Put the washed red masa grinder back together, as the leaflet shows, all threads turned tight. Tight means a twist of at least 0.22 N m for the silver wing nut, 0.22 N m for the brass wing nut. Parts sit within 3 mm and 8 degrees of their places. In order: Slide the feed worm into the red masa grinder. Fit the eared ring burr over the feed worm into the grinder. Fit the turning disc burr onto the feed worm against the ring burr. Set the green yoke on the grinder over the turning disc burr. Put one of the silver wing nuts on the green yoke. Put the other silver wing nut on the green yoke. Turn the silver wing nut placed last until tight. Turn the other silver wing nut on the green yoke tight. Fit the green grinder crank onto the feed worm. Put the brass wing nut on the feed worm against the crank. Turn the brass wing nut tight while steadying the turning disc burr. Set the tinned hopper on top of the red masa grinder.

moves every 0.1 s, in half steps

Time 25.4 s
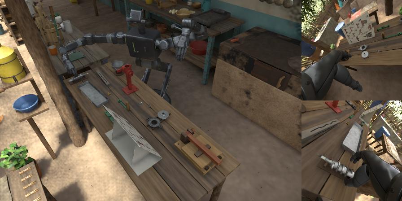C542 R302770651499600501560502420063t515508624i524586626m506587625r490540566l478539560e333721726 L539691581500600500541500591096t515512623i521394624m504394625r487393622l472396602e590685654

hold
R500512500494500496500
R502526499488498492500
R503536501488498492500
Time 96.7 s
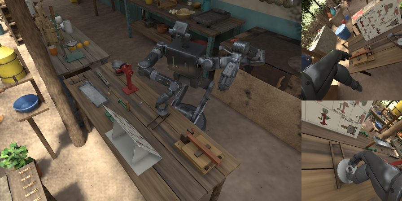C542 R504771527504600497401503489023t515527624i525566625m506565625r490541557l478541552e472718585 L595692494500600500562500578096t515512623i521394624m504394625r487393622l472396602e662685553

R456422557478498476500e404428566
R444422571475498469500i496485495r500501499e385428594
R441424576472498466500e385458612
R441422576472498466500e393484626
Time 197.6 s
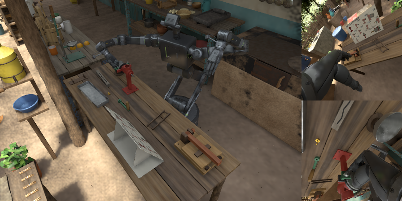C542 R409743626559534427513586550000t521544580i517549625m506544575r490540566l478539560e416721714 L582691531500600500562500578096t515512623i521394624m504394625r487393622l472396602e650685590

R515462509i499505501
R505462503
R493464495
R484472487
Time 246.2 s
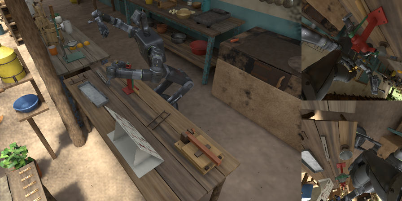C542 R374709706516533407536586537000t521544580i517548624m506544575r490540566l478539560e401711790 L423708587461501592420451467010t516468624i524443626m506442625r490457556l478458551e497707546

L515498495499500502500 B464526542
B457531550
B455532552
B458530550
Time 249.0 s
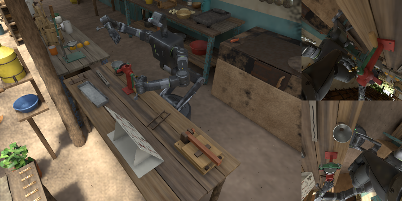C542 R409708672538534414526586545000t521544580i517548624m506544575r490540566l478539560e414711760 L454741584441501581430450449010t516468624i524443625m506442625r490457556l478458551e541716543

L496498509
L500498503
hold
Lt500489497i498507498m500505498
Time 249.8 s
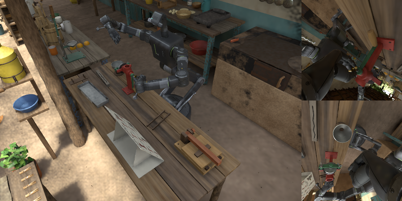C542 R409708672538534414526586545000t521544580i517548624m506544575r490540566l478539560e414711760 L453741585441501580430450449010t515468624i524444626m506441625r490457556l478458551e540716543

hold
hold
L503498500
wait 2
L498498506
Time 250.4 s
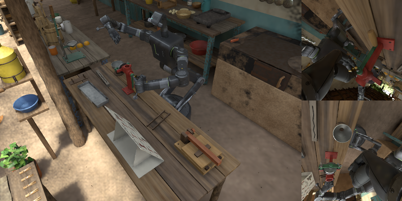C542 R409708672538534414526586545000t521544580i517548624m506544575r490540566l478539560e414711760 L453741585441501580430450449010t515468624i524444626m506441625r490457556l478458551e541716543

L495498511
L495498514
L498498510
L498498506
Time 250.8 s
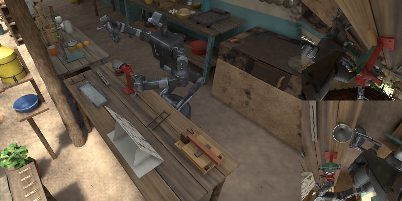C542 R409708672538534414526586545000t521544580i517548624m506544575r490540566l478539560e414711760 L452741586441501580430450449010t515468624i524444626m506441625r490457556l478458551e540716543

hold
hold
hold
L503498500t502488497
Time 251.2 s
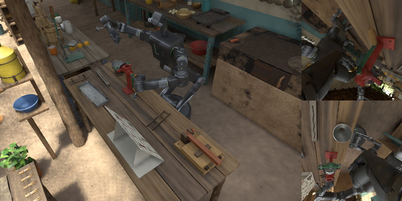C542 R409708672538534414526586545000t521544580i517548624m506544575r490540566l478539560e414711760 L452741586441501580430450449010t514468624i524444626m506441625r490457556l478458551e540716543

L505498496
L507498493
L509498491
hold
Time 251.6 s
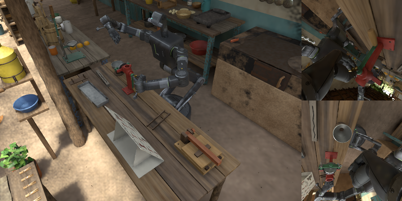C542 R409708672538534414526586545000t521544580i517548624m506544575r490540566l478539560e414711760 L453741585441501580430450449010t515468624i524444626m506441625r490457556l478458551e540716543

L504498498
hold
hold
L499498504
L496498509502500501500
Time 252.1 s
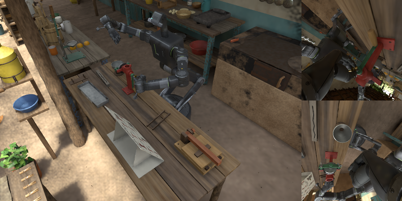C542 R409708672538534414526586545000t521544580i517548624m506544575r490540566l478539560e414711760 L453741585441501580430450449010t515468624i524444626m506441625r490457556l478458551e540716543

L495498511
L496498509
L498498506
hold
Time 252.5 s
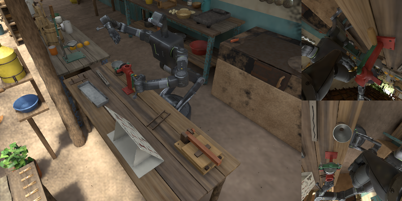C542 R409708672538534414526586545000t521544580i517548624m506544575r490540566l478539560e414711760 L452741586441500580430450449010t515468624i524444626m506441625r490457556l478458551e540716543

hold
hold
L502498501t502488496
L505498496
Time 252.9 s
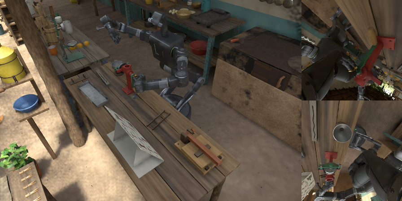C542 R409708672538534414526586545000t521544580i517548624m506544575r490540566l478539560e414711760 L452741586441500580430450449010t515468624i524444626m506441625r490457556l478458551e540716543

L507498493m501504498e500492500
L507498493
L506496495
hold
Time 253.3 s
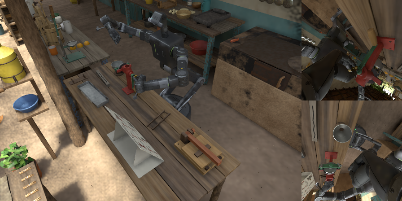C542 R409708672538534414526586545000t521544580i517548624m506544575r490540566l478539560e414711760 L453741585441500580430450449011t515468624i524444626m507441625r490457556l478458551e540715543

hold
hold
L498498503
L493498507498500499500
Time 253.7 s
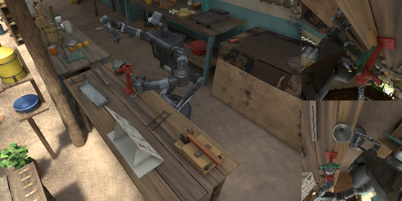C542 R409708672538534414526586545000t521544580i517548624m506544575r490540566l478539560e414711760 L453741585441500580430450449011t515468624i524444626m507441625r490457556l478458551e540715543

L493498510
L496498509
L498498506
hold
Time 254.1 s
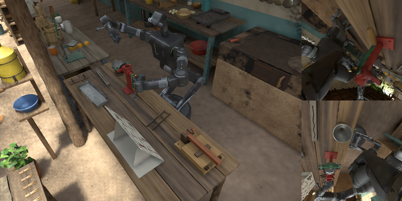C542 R409708672538534414526586545000t521544580i517548624m506544575r490540566l478539560e414711760 L452741586441501580430450449010t515468624i524444626m507441625r490457556l478458551e539715544

hold
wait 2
L503496500
L505496496
L506498495
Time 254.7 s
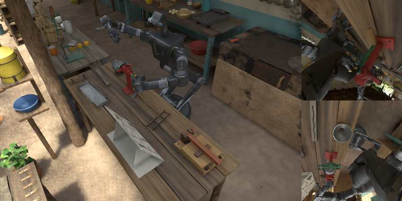C542 R409708672538534414526586545000t521544580i517548624m506544575r490540566l478539560e414711760 L452740586441501580430450449011t515468624i524444626m507441625r490457556l478458551e539715543

L507498493
L507498493
Lt503488497i498507497m499505499
hold
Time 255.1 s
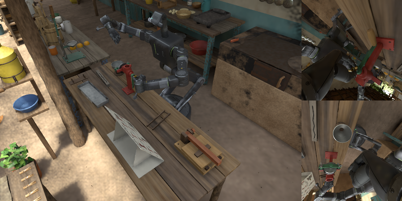C542 R409708672538534414526586545000t521544580i517548624m506544575r490540566l478539560e414711760 L453740585441501580430450449011t515468624i524444626m507441625r490457556l478458551e540715543

hold
hold
L503498507
L502500511
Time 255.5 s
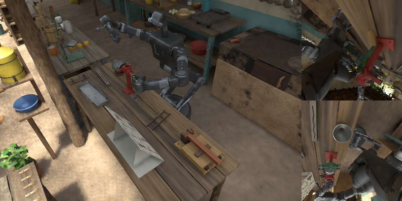C542 R409708672538534414526586545000t521544580i517548624m506544575r490540566l478539560e414711760 L453741585441501580430450449010t517468624i523443626m506441626r490457556l478458551e540715543

L499500512
L496498512
hold
Lt500488496
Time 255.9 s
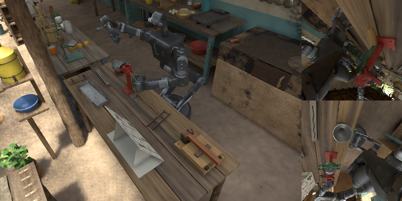C542 R409708672538534414526586545000t521544580i517548624m506544575r490540566l478539560e414711760 L452741587441501580430450449010t517467624i523443625m506441626r490457556l478458551e540715543

hold
hold
L502498501
L505496496
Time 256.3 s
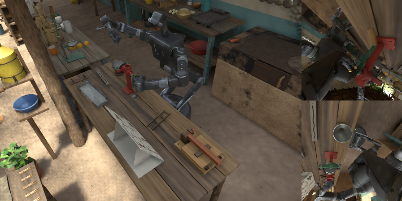C542 R409708672538534414526586545000t521544580i517548624m506544575r490540566l478539560e414711760 L452741587441501580430450449010t516467624i523443625m506441626r490457556l478458551e540715543

L507496493
L506498492
L505498493
L504498498
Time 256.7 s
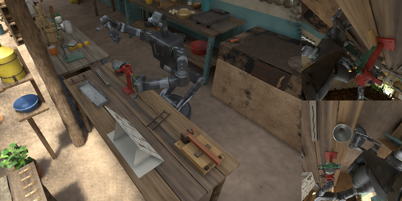C542 R409708672538534414526586545000t521544580i517548624m506544575r490540566l478539560e414711760 L453741585441501580430450449010t516467624i523443625m506441626r490457556l478458551e540715543

hold
hold
L499498504500500503500
L495496507
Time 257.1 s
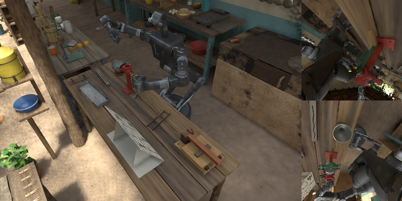C542 R409708672538534414526586545000t521544580i517548624m506544575r490540566l478539560e414711760 L453741586441500580430449449010t516467624i523443625m506441626r490457556l478458551e541715543

L494496508
L496496509
L497498508
L499498504
